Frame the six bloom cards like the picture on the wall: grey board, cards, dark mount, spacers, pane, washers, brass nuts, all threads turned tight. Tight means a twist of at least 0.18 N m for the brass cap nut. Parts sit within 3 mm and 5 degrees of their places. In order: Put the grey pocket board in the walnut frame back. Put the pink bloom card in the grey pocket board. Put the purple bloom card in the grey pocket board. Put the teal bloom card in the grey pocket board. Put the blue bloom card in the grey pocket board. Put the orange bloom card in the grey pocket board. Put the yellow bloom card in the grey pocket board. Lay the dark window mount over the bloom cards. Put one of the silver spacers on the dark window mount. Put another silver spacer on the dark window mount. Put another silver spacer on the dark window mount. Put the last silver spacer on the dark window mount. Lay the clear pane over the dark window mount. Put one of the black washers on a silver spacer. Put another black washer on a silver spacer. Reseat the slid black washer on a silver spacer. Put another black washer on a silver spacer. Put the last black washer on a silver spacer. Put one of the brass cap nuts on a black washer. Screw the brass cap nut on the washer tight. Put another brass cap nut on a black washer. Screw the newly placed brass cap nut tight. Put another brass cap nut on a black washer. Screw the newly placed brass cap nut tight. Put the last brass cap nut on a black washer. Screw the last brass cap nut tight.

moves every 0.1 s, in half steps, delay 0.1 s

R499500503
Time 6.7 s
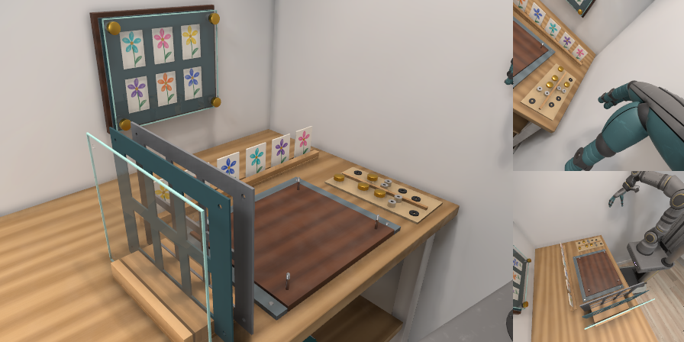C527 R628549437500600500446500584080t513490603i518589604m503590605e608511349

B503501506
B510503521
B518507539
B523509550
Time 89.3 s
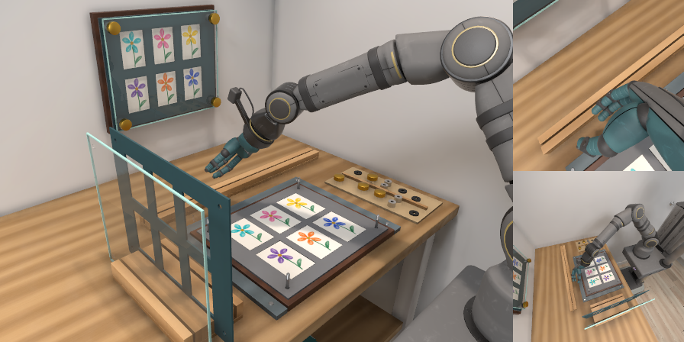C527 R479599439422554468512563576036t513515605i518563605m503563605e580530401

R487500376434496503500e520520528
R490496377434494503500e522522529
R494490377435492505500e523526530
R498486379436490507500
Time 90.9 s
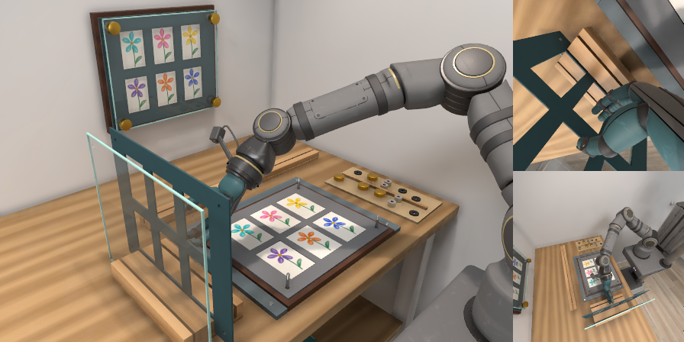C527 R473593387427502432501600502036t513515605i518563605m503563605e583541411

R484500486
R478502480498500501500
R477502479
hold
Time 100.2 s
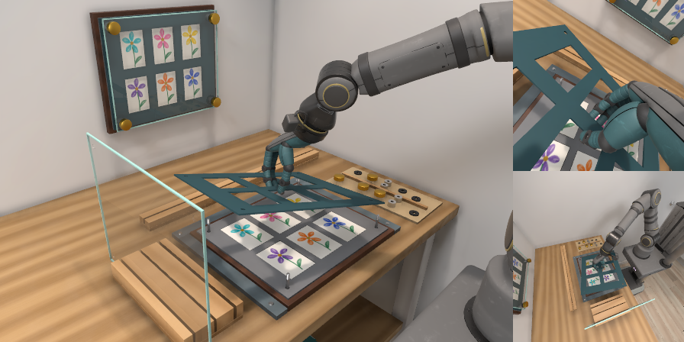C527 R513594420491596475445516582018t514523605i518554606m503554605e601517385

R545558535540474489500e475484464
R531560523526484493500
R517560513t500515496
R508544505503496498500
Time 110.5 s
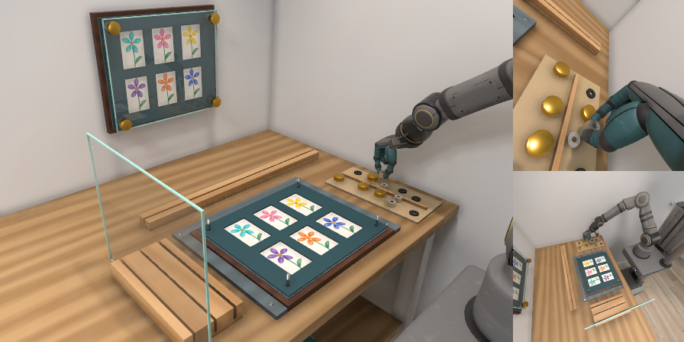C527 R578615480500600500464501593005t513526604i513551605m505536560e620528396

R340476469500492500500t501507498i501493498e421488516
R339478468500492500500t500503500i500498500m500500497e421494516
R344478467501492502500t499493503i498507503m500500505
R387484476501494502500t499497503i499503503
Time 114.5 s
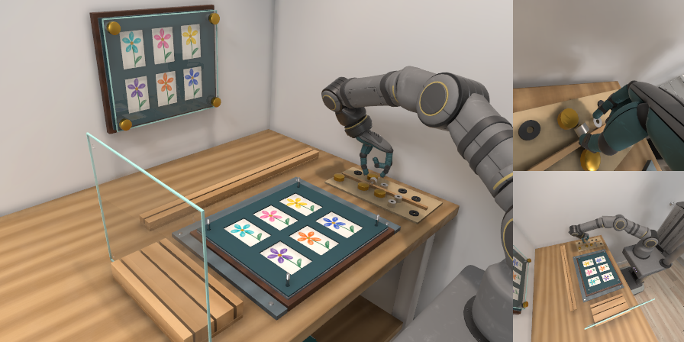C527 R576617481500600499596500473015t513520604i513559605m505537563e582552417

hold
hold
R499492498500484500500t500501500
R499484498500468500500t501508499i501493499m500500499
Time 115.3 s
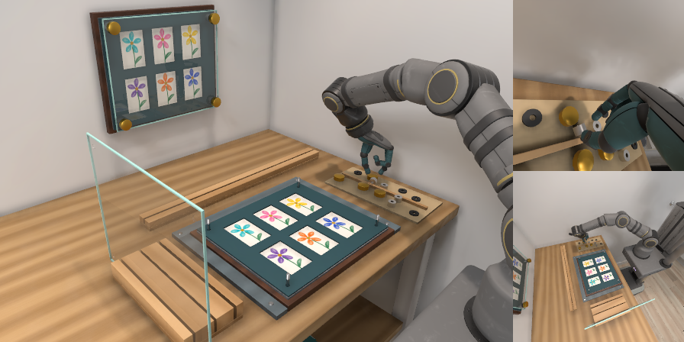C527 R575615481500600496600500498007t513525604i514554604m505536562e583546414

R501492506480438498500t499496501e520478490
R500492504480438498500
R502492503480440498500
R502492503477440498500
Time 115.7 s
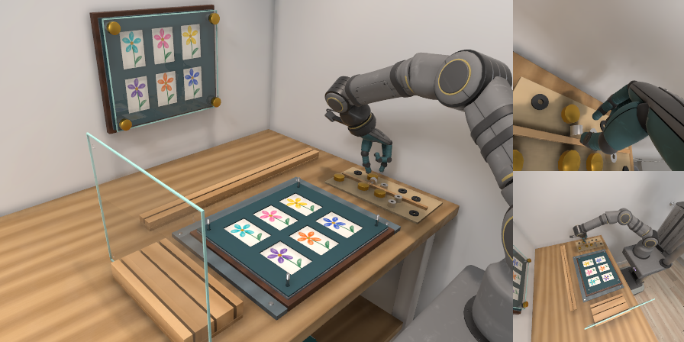C527 R576614482505599484593501536012t512522604i513558606m505536563e586541412

R502494503477440498500
R500496504476440499500
R499498503476442499500
R499498503474442500500
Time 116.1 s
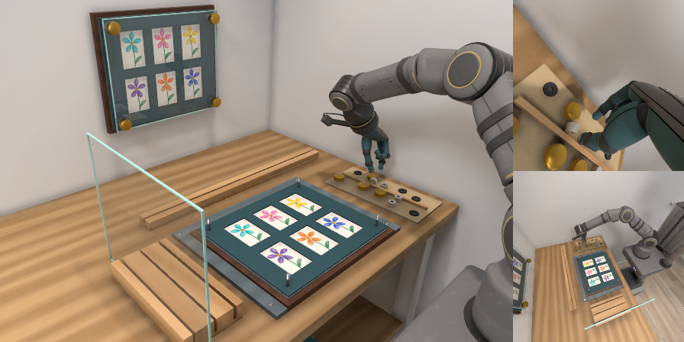C527 R576613482512596475579506561013t512522604i513558606m505536563e588539411

R499498503474440500500
R499498503472440501500
R501500502473442502500e528496499
R500500500473442505500
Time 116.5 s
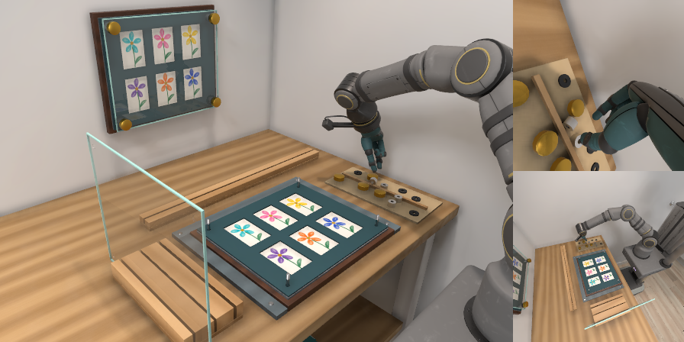C527 R576613482522592467554517582013t512522604i513558606m505536563e590538411

R500502500475442509500
R499502498476442510500
R499502498478442514500
R499502498480442517500
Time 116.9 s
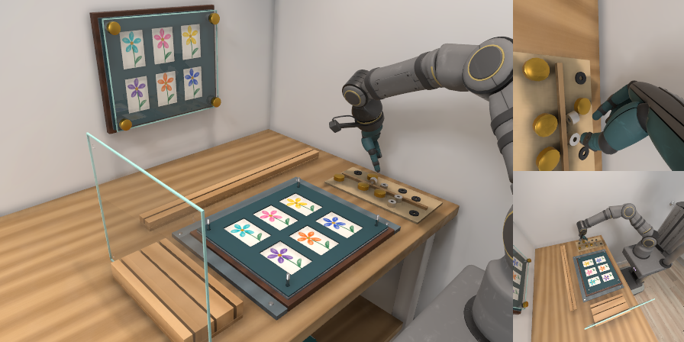C527 R576613482530587462520533592013t512522604i513558606m505536563e596537411

R499502498485442521500
R501502497487444525500
R501502497492444529500e560500491
R501504497497444530500
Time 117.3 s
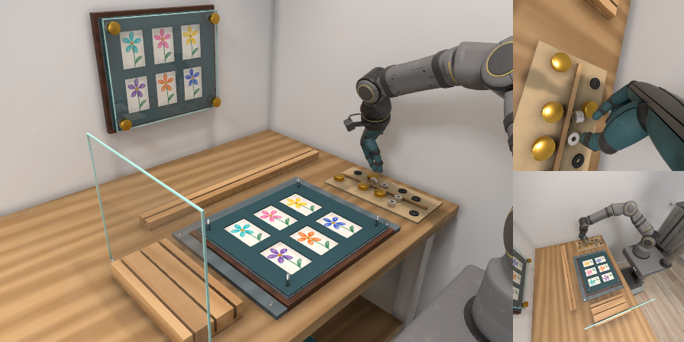C527 R576614482532588464490540591013t512522604i513558606m505536563e601537410

R499504498504444533500
R498504497507446534500
R500506496512448535500
R500506496516450537500
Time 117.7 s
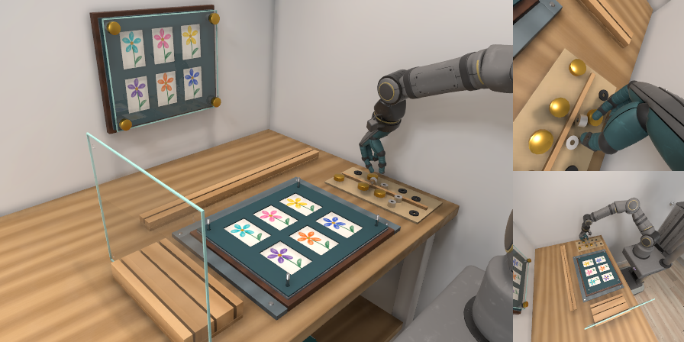C527 R576615481524594476452533581013t512522604i513558606m505536563e615537407

R501504497521452538500
R501504497525456536500
R501510497527462533500
R501514497524468527500
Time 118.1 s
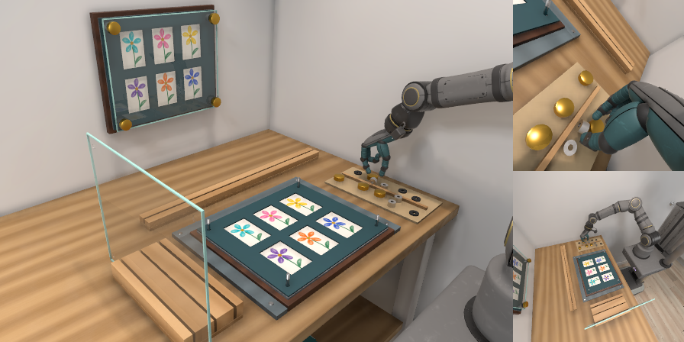C527 R576616481510599490430514570013t512522604i513558606m505536563e625540405

R500512500516478518500e553544491
R500506500509488511500
hold
hold
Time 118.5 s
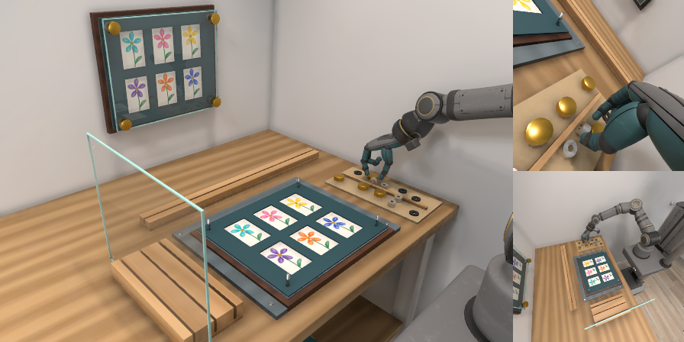C527 R575618481500600500421500562013t512522604i513558606m505536563e635547403

hold
hold
R498508501
R497514502
R497522502
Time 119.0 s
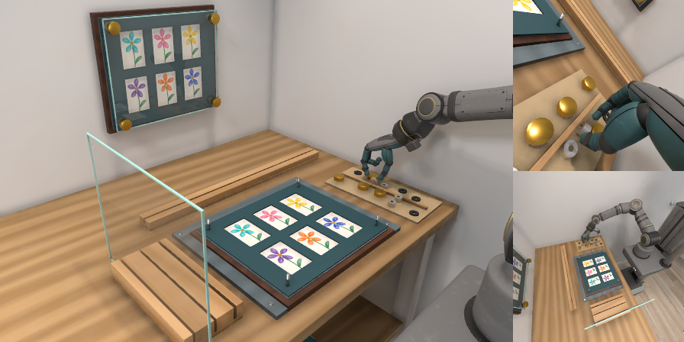C527 R575618481500600500421500562013t512522604i513558606m505536563e635548403

R498522501
R500516500
hold
hold
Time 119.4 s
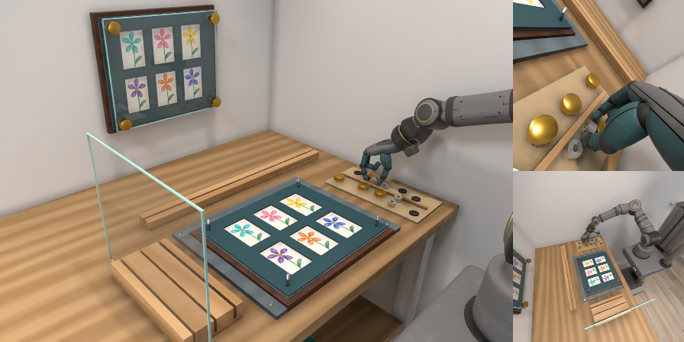C527 R575622481500600500421500562013t512522604i513558606m505536563e635549404

hold
hold
R498500501t500505500i500494500
hold
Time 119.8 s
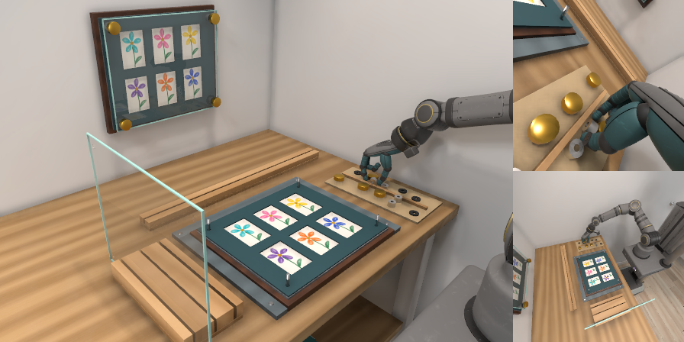C527 R575622481500600500421500562011t512522604i513557606m505536563e635549404

Rt500505500i500493500
Rt500504500i501493500
Rt501502499i501495498
Rt501508498i502491497m500500498
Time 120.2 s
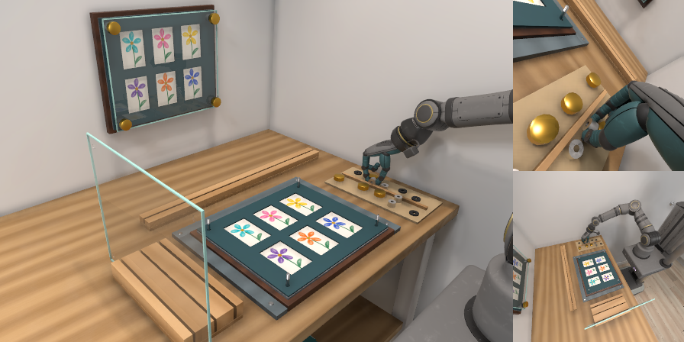C527 R575622482500600500421500562006t512525605i513551606m505536563e635549404

Rt501513496i502487495m500500497
R500498500t501515495
R500488500t501515495i502487495m500500497
R497476499m500500497
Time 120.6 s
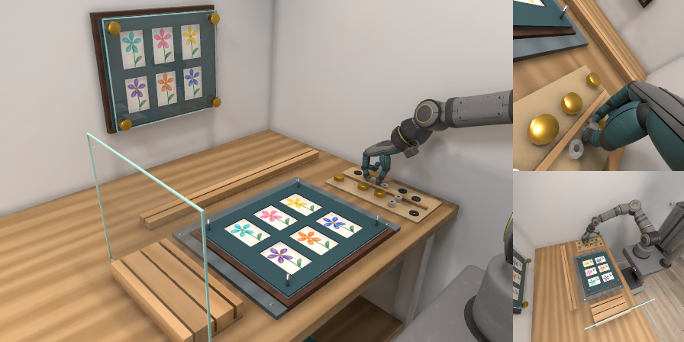C527 R575622482500600500421500562004t513526604i513550606m505537560e635549404

R489464493497500502500i502486495
R475460482490500506500m500500497
R449470459474500516500
R422486438461500524500
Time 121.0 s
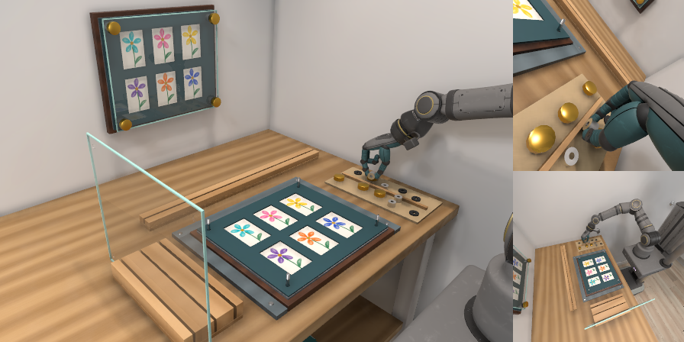C527 R572616479497600495422500562004t512527604i513550606m505537556e634547403

R410496426452502532500m500500498
R412500425449502539500e507544519
R420500434449504543500e514560519
R426500445448506546500m500501498
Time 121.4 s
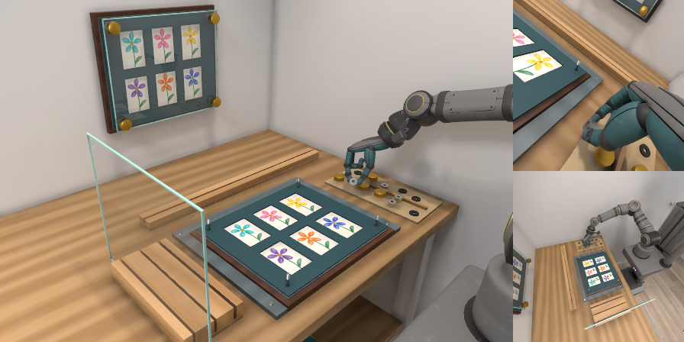C527 R559615467480594472422502562004t512527604i513550606m505537555e634550405

R427500458451510547500
R427500470453514546500
R422500484456518546500
R422502496460520541500
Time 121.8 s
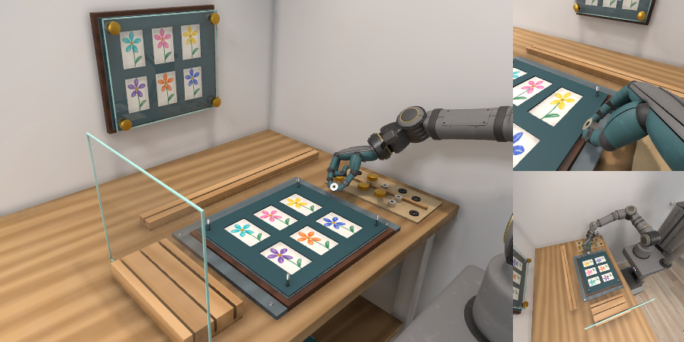C527 R544615459453572449426500567005t512527604i513550606m505538553e636563409

R440512502471518530500
R463522501483512518500
R484522501
hold
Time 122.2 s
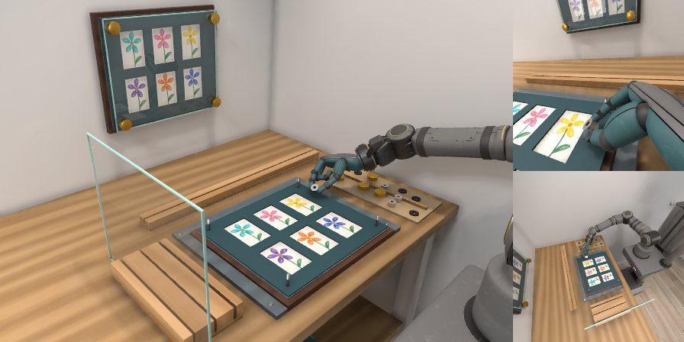C527 R536617459440558444432500573005t512527604i513550606m505538553e634571411

hold
hold
hold
R500504500
R500506500
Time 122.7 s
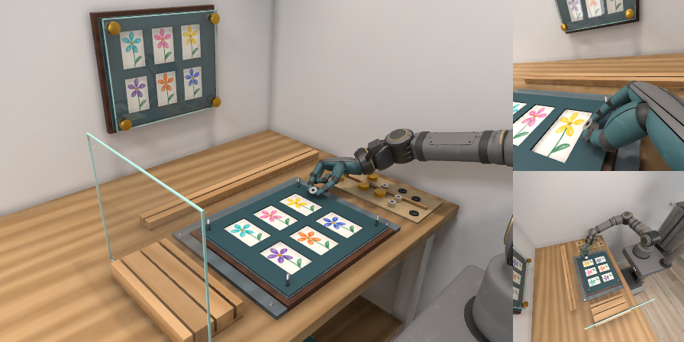C527 R536617459440557444432500573005t512527604i513550606m505538553e634572412

hold
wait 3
Rt501507498i501493498
Rt500501500i500499500
Rt500499500i500501500
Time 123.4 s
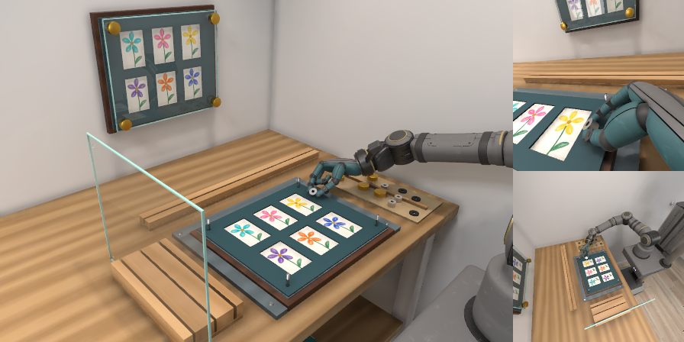C527 R536618459440557444432500573005t512526604i513551606m505538553e634572412

Rt500498500i500501500
Rt500498500i500502500
Rt500498500i500503500
Rt501494500i500507500m500499503
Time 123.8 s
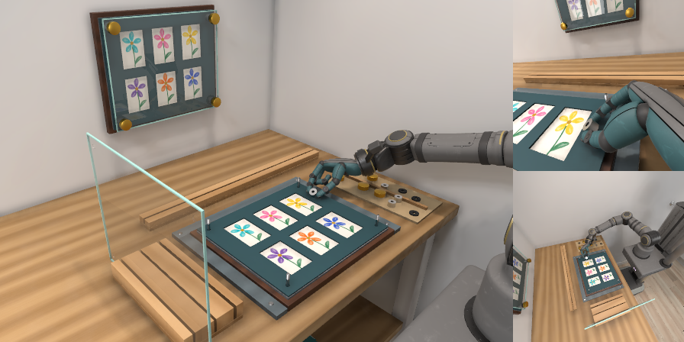C527 R536618459440557444432500573009t512524604i513553606m505538553e634572412

R498500501502500499500t501496500i500506499
R498492501508500490500t500497500m500499506
R497484499516500481500i500501500m500499506
R498476497524500474500m500500505
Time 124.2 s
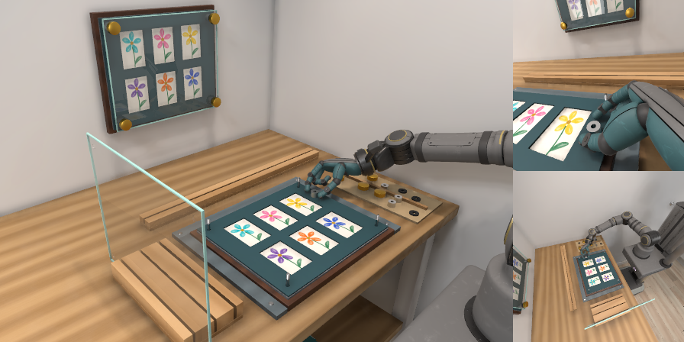C527 R536618460441560446432500573015t513520604i513559605m505536558e634569412

R498474497527500472500m500500503
R496478498524500474500
R497482499518500480500m500500501
hold
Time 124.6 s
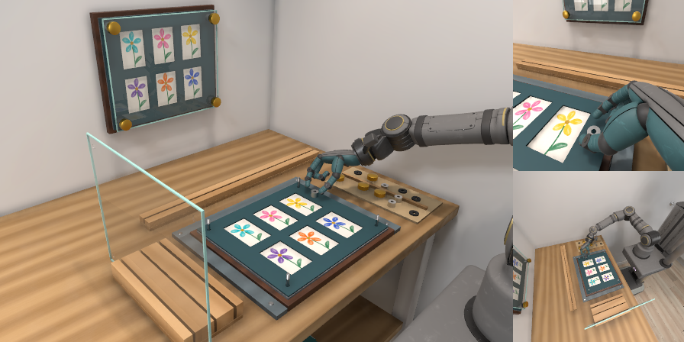C527 R536615459452575455432500573016t513519604i513559606m506536561e631557410

R500494500
hold
hold
hold
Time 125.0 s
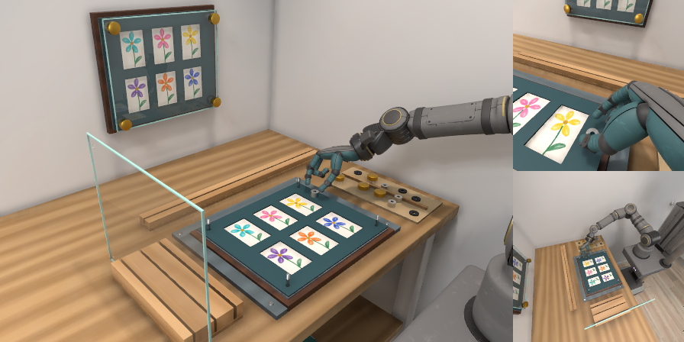C527 R536614459454578457432500573016t513519604i513559606m506536562e631555410

hold
Re483472499
Re469450496
Re457440496
R498500501e454440493
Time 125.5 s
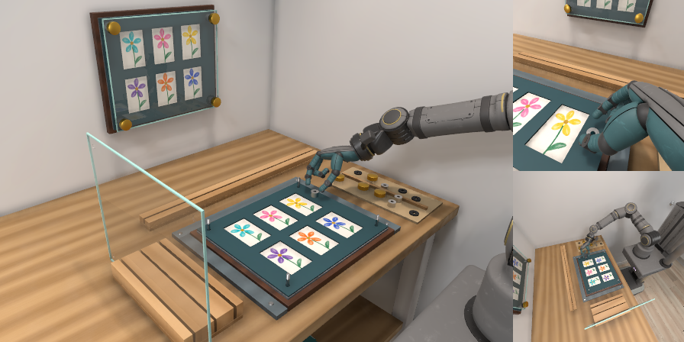C527 R536614459454578457432500573016t513519604i513559606m506536562e627549409

Re448442492
Re445444491
Re440448490
Re437452489
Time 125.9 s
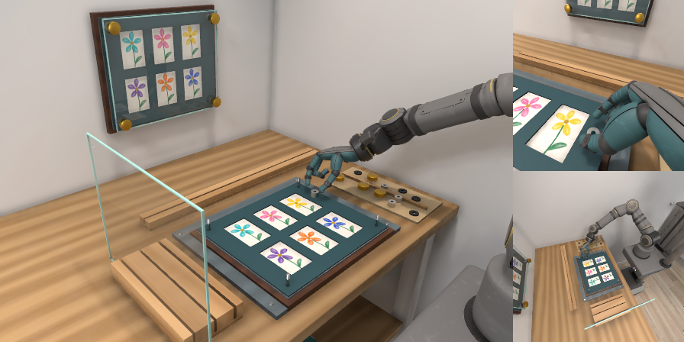C527 R536614459455578457432500573016t513519604i513559606m506536562e621542408

Re432454488
Re427458489
Re424464488
Re422470487
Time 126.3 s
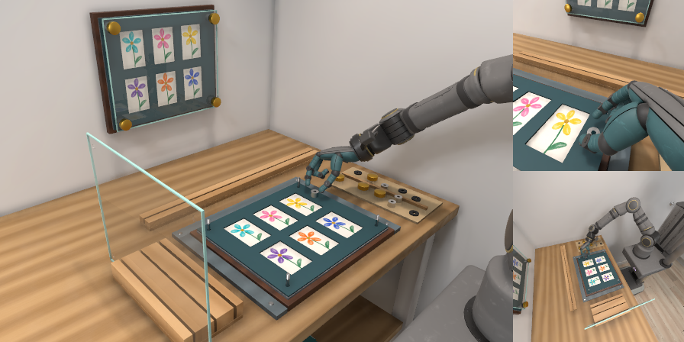C527 R536614459455578457432500573016t513519604i513559606m506536562e607533406

Re421474486
Re420480484
Re436488488
R501498502
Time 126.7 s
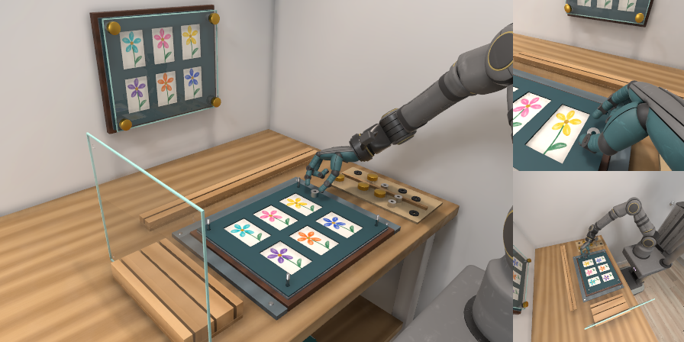C527 R536614459454578457432500573016t513519604i513559606m506536562e597530404

hold
hold
hold
hold
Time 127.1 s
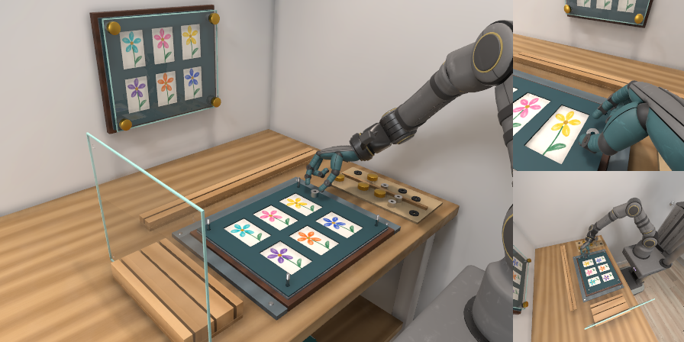C527 R536614459454578458432500573016t513519604i513559606m506536562e593529403

R498492501515494486500
R496484500530488472500
R493480497541484460500
R492480495545482456500
R494484494548482456500
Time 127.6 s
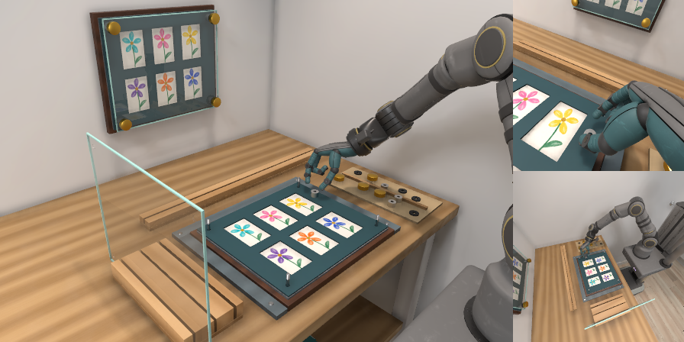C527 R536612459469590468427499569016t513519604i513559606m506536562e590524397

R495486496549482458500
R495494496545482463500
R496504498538484467500
R499516498526490477500
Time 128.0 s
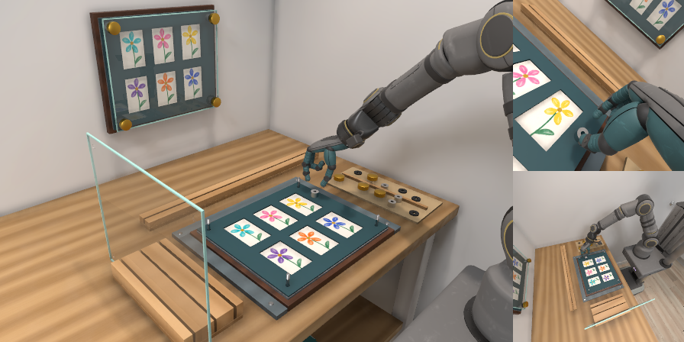C527 R536611459493599492421499561016t513519604i513559606m506536562e587520390

R500524500
R502520499
R500512500
hold
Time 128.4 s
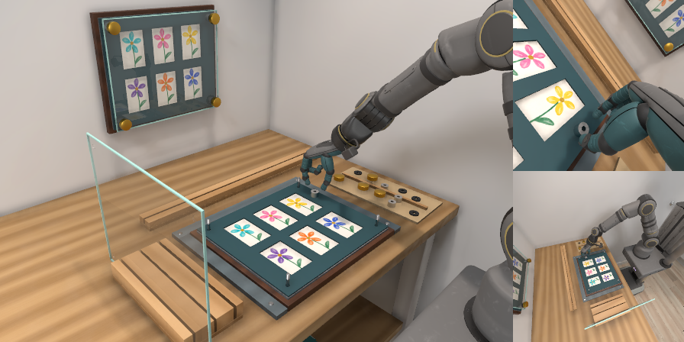C527 R536614459500600500419500558016t513519604i513559606m506536562e586520390

R500502500
hold
hold
R500508500
R500514500
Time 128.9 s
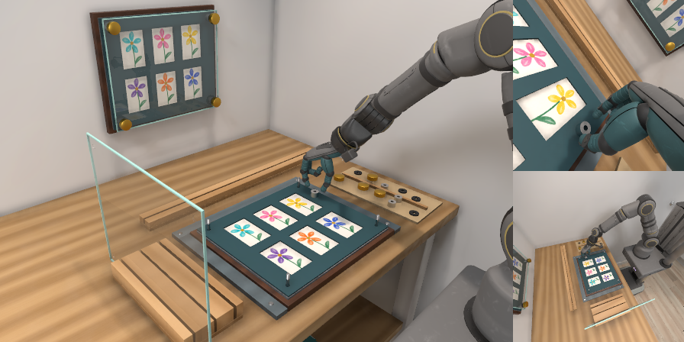C527 R536615459500600500419500558016t513519604i513559606m506536562e586520390

R500520500500498500500
R501522502
R500516500
hold
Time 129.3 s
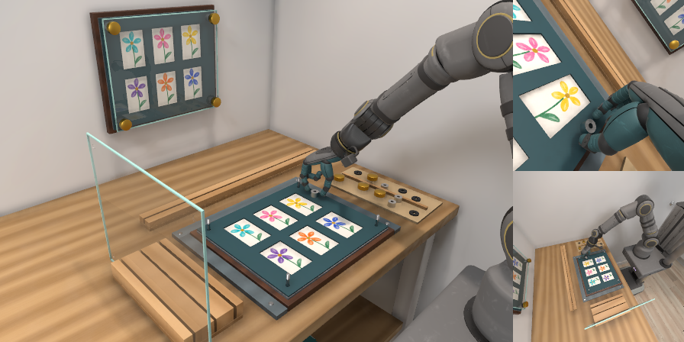C527 R536618459500600500418500558016t513519604i513559606m506536562e586521392

R500504500
hold
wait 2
Rt500505500i500494500
hold
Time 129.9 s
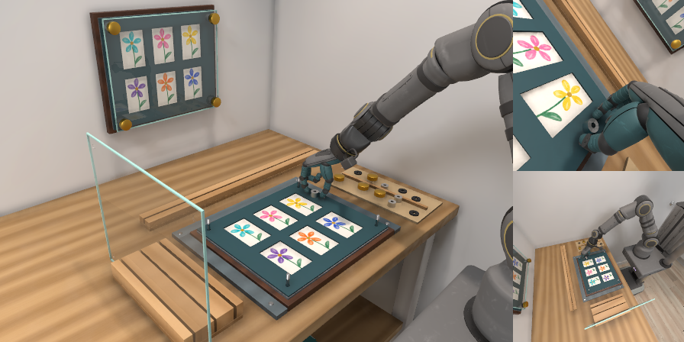C527 R536618459500600500418500558015t513519604i513559606m506536562e586522393

Rt500505500i500493500
Rt500504500i500493500
Rt500504500i501493500
R499496503t500501500i500497499
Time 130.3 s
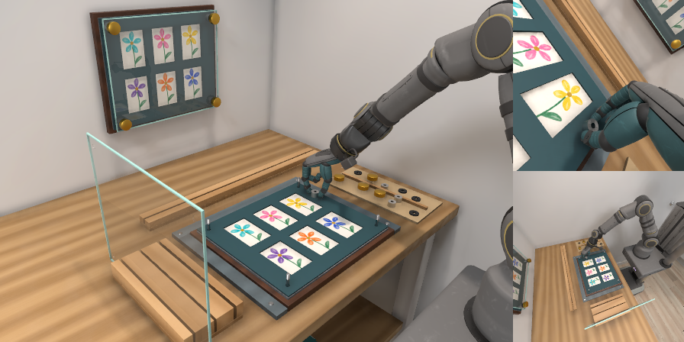C527 R536618459500600500418500558007t513525605i513552606m506536562e586522393

R498476504500502500500t500506498i501493497
R495454508500504500500t501512496i502489495m500500497
R482448520501512502500t501515495i502487495
R470456535501518502500t502514496
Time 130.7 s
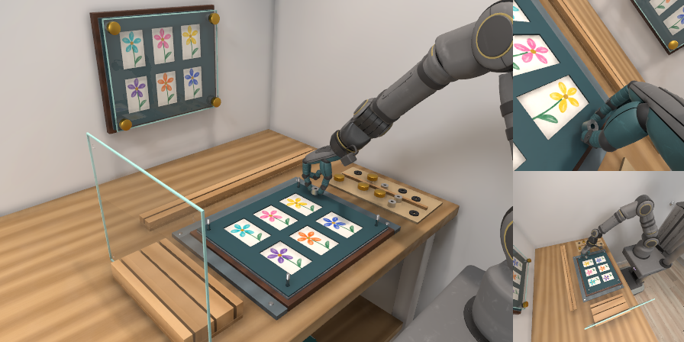C527 R536614460500600500419500559005t512525604i513550605m506536561e585520390

R462468545501524502500m500500497
R460476546500526500500
R468492539500524500500m500500497
R477506528500518500500
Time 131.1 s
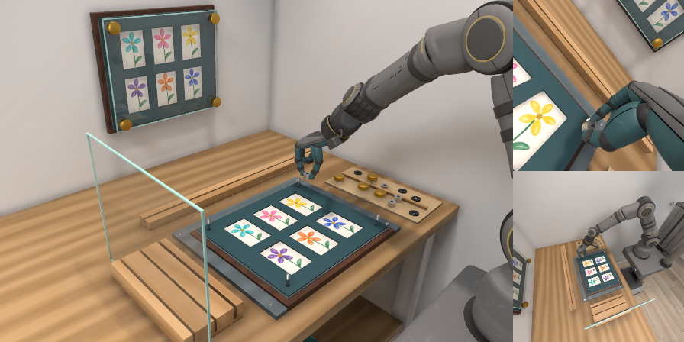C527 R531609466500600500426499567005t512526604i513550605m506537558e581521390

R487512517m500500497
hold
hold
Rm500501498
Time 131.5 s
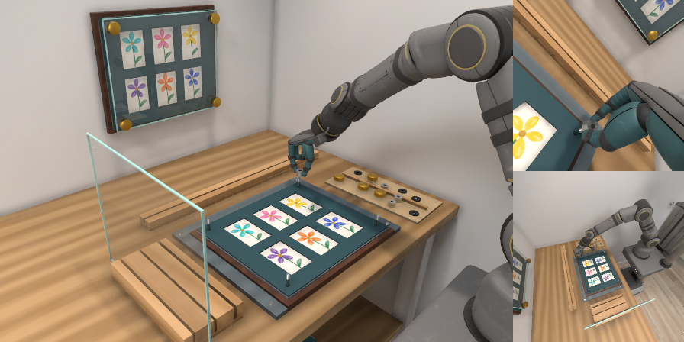C527 R528610469500600500431500573005t513526604i513550605m506537554e577524391

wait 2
R500506500
R500512500
R500520500
R501526502
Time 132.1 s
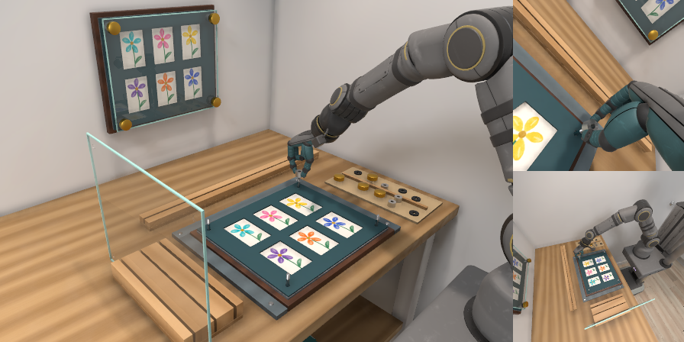C527 R527612469500600500432499573005t513526604i513550605m506538553e577524392

R501534502
R501538502
R502530499
hold
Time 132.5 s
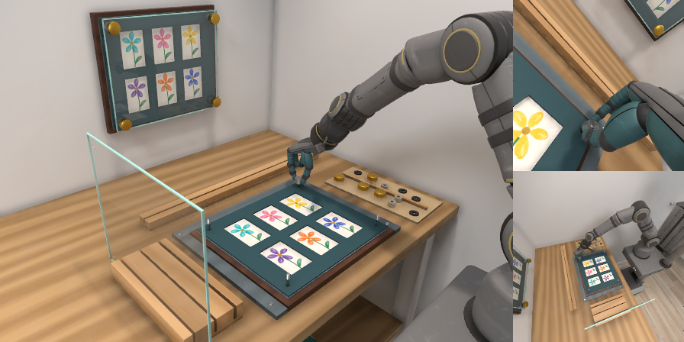C527 R527617469500600500431500573005t513526604i513550605m506538553e577526395

hold
hold
hold
Rt501507498i501494498
Rt500499500i500499500
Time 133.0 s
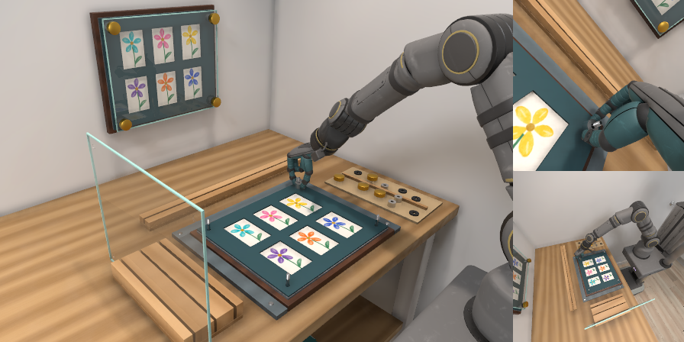C527 R528618469500600500432499573005t513526604i513550605m506538553e577526395

Ri500501500
Rt500498500i500501500
Rt500498500i500502500
R500494500t500497500i500503500
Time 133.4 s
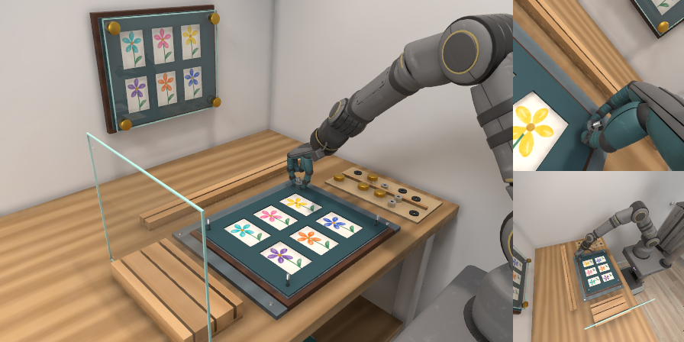C527 R528618469500600500431499573008t512524604i513552606m506538553e577526395

R500472500t501495500i500507500m500499504
R503448501t501497500
R521446499499494498500m500500505
R542460495499488498500m500500505
